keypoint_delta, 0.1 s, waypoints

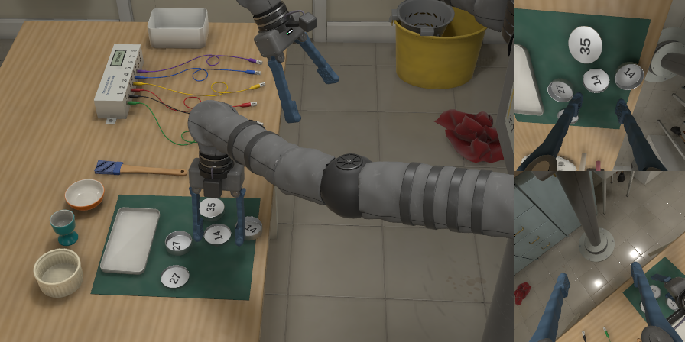R 62 975 1215, 41 87 -28, -57 0 -82, 124. L -128 1194 1065, -3 98 -21, 98 0 -17, 68. Camera 1238, -3 69 72, 100 4 0

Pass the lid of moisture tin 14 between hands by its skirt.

R500500500 L500500502498500498498500502
